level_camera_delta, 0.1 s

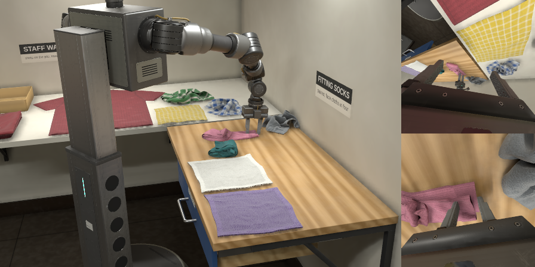R 213 792 2004, -8 100 -2, 98 8 18, 43. L -258 603 2251, 50 82 -27, 48 0 88, 109. Base. Camera 1608, -1 37 93, 100 3 0

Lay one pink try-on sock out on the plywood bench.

R494503498499500501480 L501500501 B500500500
